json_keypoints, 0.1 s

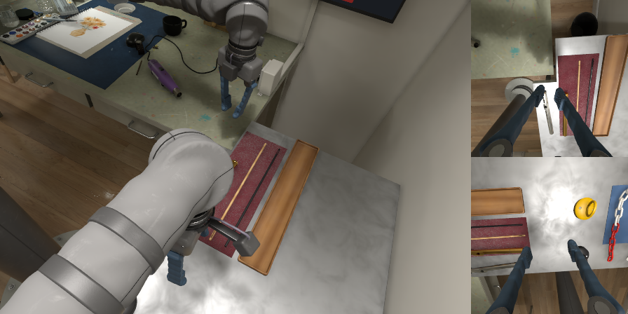R 545 -101 932, -1 -2 -100, -28 -96 3, 80. L 594 291 936, -1 -1 -100, 81 -58 -1, 23. Camera 583 -281 1445, 5 62 -78, 99 7 12
{"right": {"points": [547.2, -98.5, 1052.1, 559.3, -53.2, 930.9, 531.5, -149.1, 933.5]}, "left": {"points": [595.2, 291.7, 1055.8, 611.1, 278.5, 935.7, 576.4, 303.4, 936.0]}}

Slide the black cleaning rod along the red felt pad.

{"right": {"points": [581.7, -95.6, 1009.4, 599.3, -52.2, 888.2, 562.0, -144.8, 890.7]}, "left": {"points": [644.4, 295.8, 1010.6, 663.8, 286.7, 890.6, 625.2, 304.9, 890.6]}}
